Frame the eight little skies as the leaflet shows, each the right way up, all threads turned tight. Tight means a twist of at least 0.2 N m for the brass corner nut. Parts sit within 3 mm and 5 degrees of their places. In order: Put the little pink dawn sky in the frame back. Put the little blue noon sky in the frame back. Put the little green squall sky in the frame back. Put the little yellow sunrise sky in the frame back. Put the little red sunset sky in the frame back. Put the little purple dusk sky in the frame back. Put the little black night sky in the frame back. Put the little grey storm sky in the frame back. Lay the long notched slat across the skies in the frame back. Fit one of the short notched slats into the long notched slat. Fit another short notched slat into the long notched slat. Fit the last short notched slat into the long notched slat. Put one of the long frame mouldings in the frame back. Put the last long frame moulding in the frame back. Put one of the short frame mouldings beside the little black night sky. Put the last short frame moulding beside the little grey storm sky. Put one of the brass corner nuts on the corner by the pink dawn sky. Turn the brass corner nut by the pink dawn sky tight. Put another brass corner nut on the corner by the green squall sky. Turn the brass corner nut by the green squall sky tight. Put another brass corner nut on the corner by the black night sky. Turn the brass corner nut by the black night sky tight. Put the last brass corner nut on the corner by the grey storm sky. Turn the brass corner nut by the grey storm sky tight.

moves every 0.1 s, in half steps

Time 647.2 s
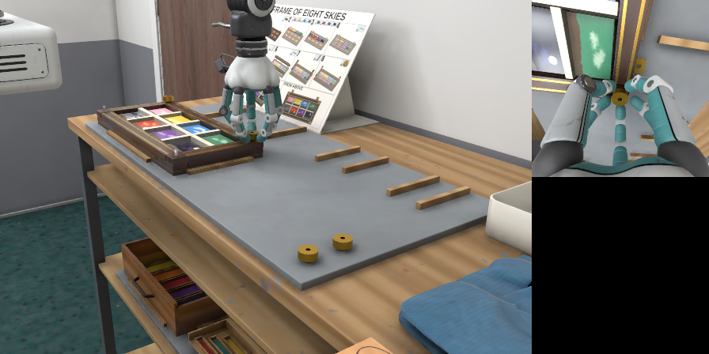C521 R495577513500600500599500487033t500476646i523493646m514520647r486520647l477493647e449431477

R499498499500396500500
R500498497500396500500
R500498497500396500500
R498498496500396500500
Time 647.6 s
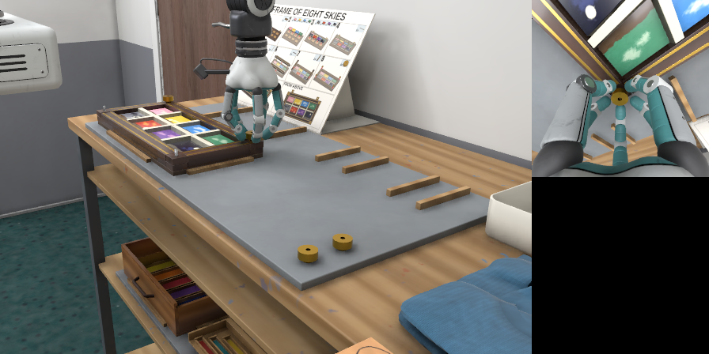C521 R495577513501600500580500560033t500476646i523493646m514520647r486520647l477493647e449430477

R498498496499396501500
R500498497499396501500
R500500497500394500500
R500498497501394501500
